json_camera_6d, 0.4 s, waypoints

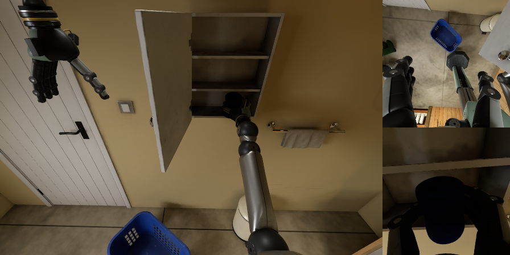R 220 -119 789, 2 -57 82, 100 1 -2, 68, tips 0 -49 145, 23 37 147, 0 37 147, -23 37 147. L -306 -90 413, 0 82 58, 100 1 -2, 126, tips 0 76 145, 23 -74 147, 0 -74 147, -23 -74 147. Camera 1650, 0 -82 -58
{"right": {"position": [0.220, -0.119, 0.789], "rotation": [-0.010, -0.822, -0.569, 1.000, 0.005, -0.024], "gripper": 0.068, "thumb": [0.000, -0.049, 0.145], "index": [0.023, 0.037, 0.147], "middle": [0.000, 0.037, 0.147], "ring": [-0.023, 0.037, 0.147]}, "left": {"position": [-0.306, -0.090, 0.413], "rotation": [0.021, -0.577, 0.817, 1.000, 0.012, -0.017], "gripper": 0.126, "thumb": [0.000, 0.076, 0.145], "index": [0.023, -0.074, 0.147], "middle": [0.000, -0.074, 0.147], "ring": [-0.023, -0.074, 0.147]}}

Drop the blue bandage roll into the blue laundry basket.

{"right": {"position": [0.217, -0.078, 0.730], "rotation": [-0.010, -0.821, -0.570, 1.000, 0.004, -0.024], "gripper": 0.056, "thumb": [0.000, -0.045, 0.145], "index": [0.023, 0.034, 0.146], "middle": [0.000, 0.034, 0.146], "ring": [-0.023, 0.034, 0.146]}, "left": {"position": [-0.306, -0.090, 0.412], "rotation": [0.021, -0.578, 0.815, 1.000, 0.012, -0.017], "gripper": 0.126, "thumb": [0.000, 0.076, 0.145], "index": [0.023, -0.074, 0.147], "middle": [0.000, -0.074, 0.147], "ring": [-0.023, -0.074, 0.147]}}
